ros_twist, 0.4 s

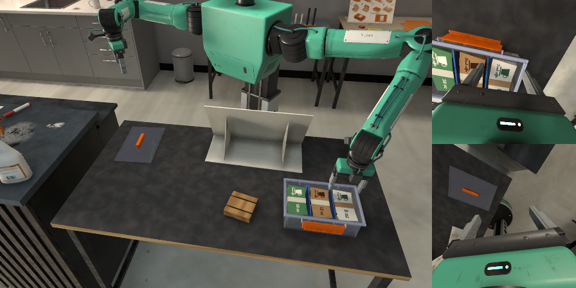R 423 -417 324, 0 -1 -100, -39 -92 1, 110. L 281 618 102, -2 -7 -100, -52 85 -5, 87. Base. Camera 1097 734 893, -58 -51 -64, -64 77 -2

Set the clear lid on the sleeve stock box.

right_twist: {linear: {x: 0.000, y: 0.000, z: 0.000}, angular: {x: 0.00, y: 0.00, z: 0.00}}
right_gripper: {position: 0.110}
left_twist: {linear: {x: -0.001, y: 0.000, z: 0.030}, angular: {x: 0.00, y: 0.00, z: 0.00}}
left_gripper: {position: 0.086}
cmd_vel: {linear: {x: 0.000, y: 0.000}, angular: {z: 0.000}}
